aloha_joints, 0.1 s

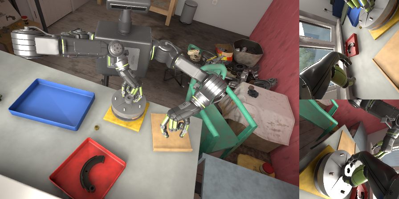R joints 119 21 -89 131 -103 67 -138, 328 46 115, 36 -13 -92, 34 94 0, 34, tips 16 22 125, 24 70 125, 6 70 125, -10 43 56, -22 41 51. L joints 83 51 -48 93 98 -80 -59, 540 214 172, 54 -1 -84, 1 100 0, 42, tips 15 -18 125, 24 -75 125, 7 -76 125, -10 -40 66, -22 -39 60. Torso joints 229. Base. Camera 853 12 733, -64 16 -76, 4 99 16
[1.444, 0.882, -0.842, 1.629, 1.711, -1.392, -1.036, 0.44, 0.015, -0.018, 0.125, 0.024, -0.075, 0.125, 0.007, -0.076, 0.125, -0.010, -0.040, 0.066, -0.022, -0.039, 0.060, 2.074, 0.369, -1.545, 2.279, -1.802, 1.168, -2.414, 0.35, 0.016, 0.022, 0.125, 0.024, 0.070, 0.125, 0.006, 0.070, 0.125, -0.010, 0.043, 0.056, -0.022, 0.041, 0.051, 0.229, 0.000, 0.000, 0.000]

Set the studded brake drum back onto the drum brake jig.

[1.444, 0.883, -0.842, 1.630, 1.711, -1.392, -1.036, 0.44, 0.015, -0.018, 0.125, 0.024, -0.075, 0.125, 0.007, -0.076, 0.125, -0.010, -0.040, 0.066, -0.021, -0.039, 0.060, 2.060, 0.362, -1.561, 2.290, -1.834, 1.169, -2.395, 0.19, 0.018, 0.050, 0.116, 0.023, 0.056, 0.122, 0.006, 0.056, 0.120, -0.011, 0.043, 0.055, -0.021, 0.041, 0.051, 0.229, 0.000, 0.000, 0.000]
